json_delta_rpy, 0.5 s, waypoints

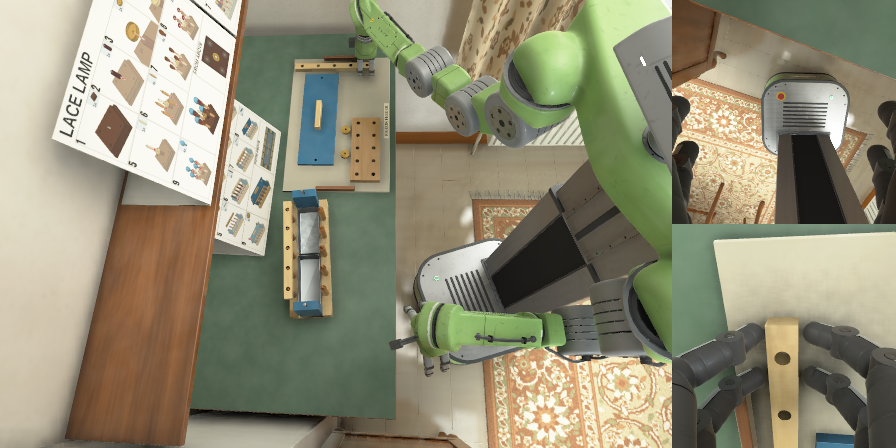R 242 -778 26, -3 -9 -100, 32 94 -10, 27, tips 18 -22 147, 18 21 146, -18 21 146, -18 -22 147. L 374 120 178, 1 0 -100, 0 -100 0, 126, tips 18 74 147, 18 -74 147, -18 -74 147, -18 74 147. Base. Camera 514 168 1213, -2 -34 -94, -96 27 -8

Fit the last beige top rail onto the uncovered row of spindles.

{"right": {"position": {"x": -0.1, "y": -0.2, "z": -1.9}, "rotation": {"roll": 0.0, "pitch": 0.1, "yaw": 0.0}, "grip": 0.03, "thumb": {"thumb_x": 0.0, "thumb_y": 9.1, "thumb_z": 0.1}, "index": {"index_x": 0.0, "index_y": -6.6, "index_z": 0.7}, "middle": {"middle_x": 0.0, "middle_y": -7.7, "middle_z": 0.9}, "ring": {"ring_x": 0.0, "ring_y": 8.7, "ring_z": 0.1}}, "left": {"position": {"x": 0.2, "y": -0.7, "z": 0.0}, "rotation": {"roll": 0.1, "pitch": 0.5, "yaw": 0.0}}, "base": {"forward": 0.0, "left": 0.4, "turn_left": 0.0}}
